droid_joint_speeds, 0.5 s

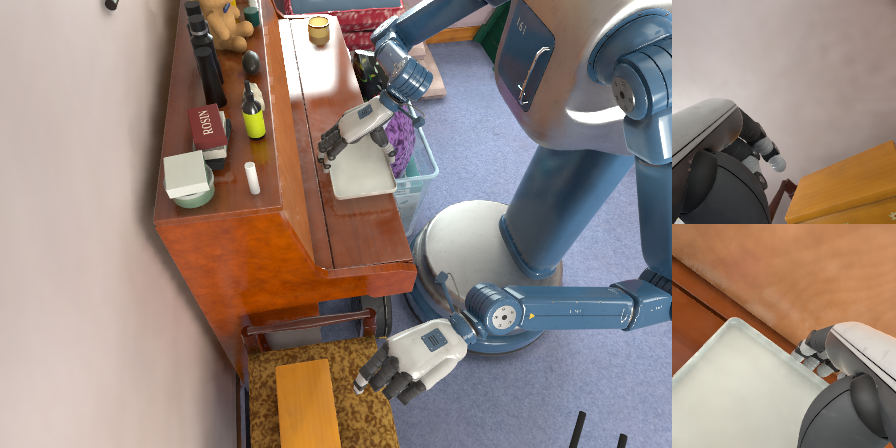R joints 37 33 -66 135 14 -104 73, 519 -50 787, -1 0 -100, 100 0 -1, 136, tips 21 -24 169, 30 163 167, 5 164 168, -18 166 161, -40 157 139. L joints -24 28 16 124 -5 -38 39, 597 540 760, 54 20 -82, -77 -29 -57, 45, tips 22 -21 176, 21 -112 176, 9 -62 105, -14 -57 93, -30 -55 85. Torso joints 319. Camera 717 800 1652, -9 -60 -80, -99 16 0

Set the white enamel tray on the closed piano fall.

[-0.12, 0.62, 0.21, 0.12, 0.22, 0.44, -0.09, 0.00, 0.000, 0.000, 0.000, 0.000, 0.000, 0.000, 0.000, 0.000, 0.000, 0.000, 0.000, 0.000, 0.000, 0.000, 0.000, 0.00, 0.00, 0.00, 0.00, 0.00, 0.00, 0.00, 0.67, 0.000, 0.000, 0.000, 0.000, 0.000, 0.000, 0.000, 0.000, 0.000, 0.000, 0.000, 0.000, 0.000, 0.000, 0.000, 0.001]
